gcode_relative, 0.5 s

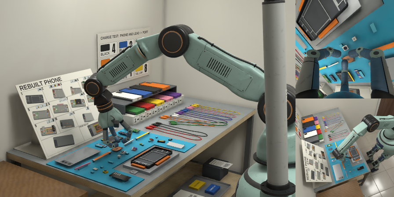R 545 50 44, -23 -25 -94, 87 38 -31, 21, tips 0 -18 133, 16 9 132, -16 9 132. Base. Camera -320 1192 614, 53 -81 -26, -84 -55 1

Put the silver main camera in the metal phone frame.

G91 G1 X-4.1 Y-4.3 Z-18.7 A-0.5 B0.1 C0.0 S20.7
